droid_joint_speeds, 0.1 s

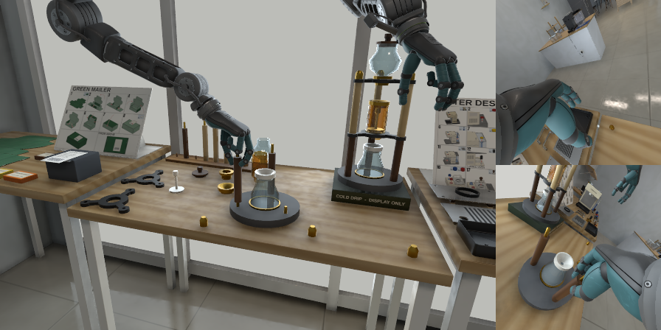R joints -34 11 -43 98 -22 -26 8, 153 43 897, 5 4 -100, 71 70 7, 14, tips 15 32 124, 24 60 125, 7 61 125, -10 43 56. L joints -5 59 -25 115 23 -51 46, 449 327 1074, 0 -1 -100, -100 1 0, 69, tips 15 -5 125, 24 -89 126, 6 -89 125, -10 -40 66. Torso joints 659. Base. Camera 859 -290 1146, -84 44 -32, 46 89 1

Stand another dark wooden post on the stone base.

[0.03, -0.02, 0.01, -0.09, -0.01, 0.06, 0.01, 1.00, 0.000, 0.000, 0.000, 0.000, 0.000, 0.000, 0.000, 0.000, 0.000, 0.000, 0.000, 0.000, 0.00, 0.00, 0.00, 0.00, 0.00, 0.00, 0.00, 0.28, 0.000, 0.000, 0.000, 0.000, 0.000, 0.000, 0.000, 0.000, 0.000, 0.000, 0.000, 0.000, 0.000, 0.000, 0.000, 0.00]
